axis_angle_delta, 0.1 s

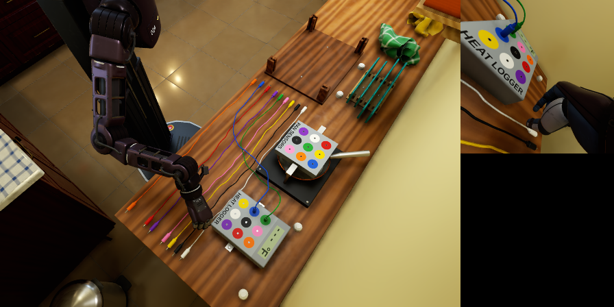R 348 -579 81, -17 -30 -94, 73 -67 8, 7, tips 12 25 105, 13 53 106, 5 37 62, -8 34 55, -18 33 50. Base. Camera 476 -764 942, -7 46 -89, 99 12 -2

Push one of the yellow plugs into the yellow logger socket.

position: -3.2 -1.2 -1.0; rotation: -0.57 0.69 0.44 9.0; gripper: 0.8; thumb: 0.0 -0.1 0.0; index: 0.0 0.1 0.0; middle: 0.0 0.0 0.1; ring: 0.0 0.0 0.0; little: 0.0 0.0 0.0
base: 0.0 0.0 0.0
